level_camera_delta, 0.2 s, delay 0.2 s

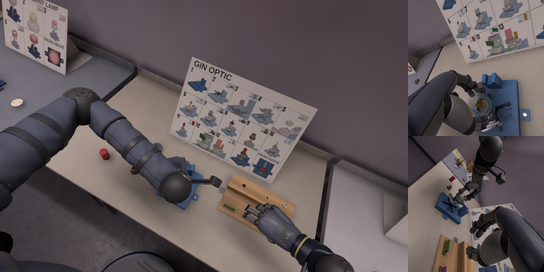R 218 615 145, -14 87 46, -74 -40 53, 24, tips 15 27 124, 24 66 126, 6 66 126, -10 40 66, -21 39 60. L -5 663 282, 0 100 0, 10 0 -99, 47, tips 15 -16 125, 24 -78 126, 6 -78 125, -10 -40 66, -21 -39 60. Camera 1647, 10 82 57, 99 -12 0

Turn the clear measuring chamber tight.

R500500500500500500499t500500500i500499500m499500500r500500500l500500499 L500500500500500500489t500495500i500507500m500505500l500500500
